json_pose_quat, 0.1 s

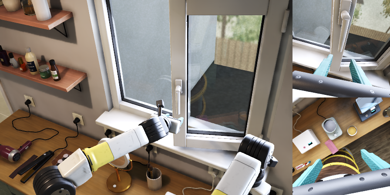R 495 -155 1322, 0 0 -100, 0 -100 0, 110. L 606 260 1377, 77 37 -53, 41 -91 -5, 49. Camera -65 -412 2219, 50 62 -61, 74 -67 -8
{"right": {"position": [0.495, -0.155, 1.322], "rotation": [0.000, 1.000, 0.000, -0.001], "gripper": 0.110}, "left": {"position": [0.606, 0.260, 1.377], "rotation": [0.122, -0.857, -0.170, -0.471], "gripper": 0.049}}

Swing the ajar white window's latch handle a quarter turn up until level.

{"left": {"position": [0.615, 0.267, 1.380], "rotation": [0.138, -0.813, -0.187, -0.534]}}
